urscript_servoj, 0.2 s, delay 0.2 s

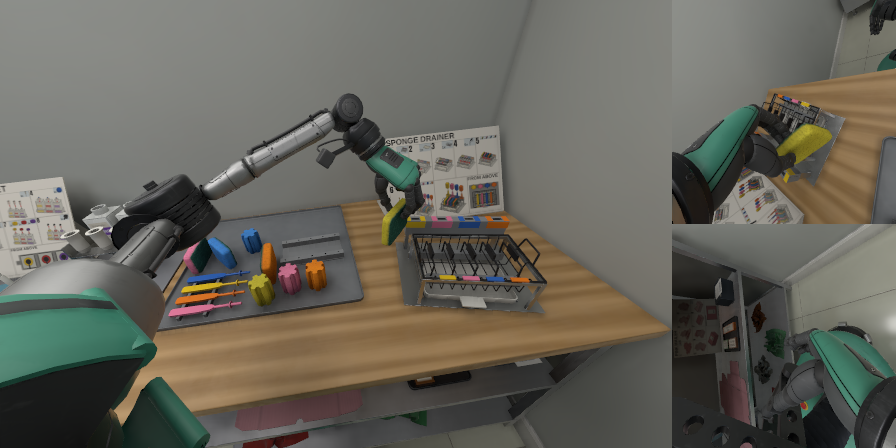R joints -52 5 13 81 139 -52 -28, 73 -222 583, 55 83 -9, 57 -45 -69, 96, tips 15 -12 123, 21 106 124, 4 106 125, -13 107 122, -28 104 102. L joints 90 51 -66 87 109 -77 -64, 562 172 1016, 25 -2 -97, 8 100 0, 20, tips 15 -28 124, 23 -64 125, 7 -64 125, -10 -41 59, -22 -41 54. Torso joints 219. Base. Head 32 28. Camera 146 49 1286, 67 47 -58, 52 -85 -8
servoj([-0.9127, 0.0917, 0.2247, 1.4061, 2.4187, -0.9111, -0.4875]) # right
rq_move(0) # right
set_thumb([0.015, -0.012, 0.123]) # right
set_index([0.021, 0.106, 0.124]) # right
set_middle([0.004, 0.106, 0.125]) # right
set_ring([-0.013, 0.107, 0.122]) # right
set_little([-0.028, 0.104, 0.102]) # right
servoj([1.5749, 0.8837, -1.1492, 1.5157, 1.9040, -1.3524, -1.1246]) # left
rq_move(201) # left
set_thumb([0.015, -0.028, 0.124]) # left
set_index([0.023, -0.064, 0.125]) # left
set_middle([0.007, -0.064, 0.125]) # left
set_ring([-0.010, -0.041, 0.059]) # left
set_little([-0.022, -0.041, 0.054]) # left
set_torso([0.219])
set_base([0.000, 0.000, 0.0000])
set_head([0.5595, 0.4881])

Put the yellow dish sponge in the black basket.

servoj([-0.9144, 0.0911, 0.2248, 1.4092, 2.4185, -0.9103, -0.4877]) # right
servoj([1.6589, 0.7151, -1.2986, 1.6107, 1.5038, -1.1060, -0.3816]) # left
rq_move(241) # left
set_thumb([0.016, -0.034, 0.123]) # left
set_index([0.023, -0.062, 0.125]) # left
set_middle([0.006, -0.061, 0.125]) # left
set_little([-0.021, -0.040, 0.054]) # left
set_base([0.000, 0.000, -0.0002])
set_head([0.5573, 0.4881])
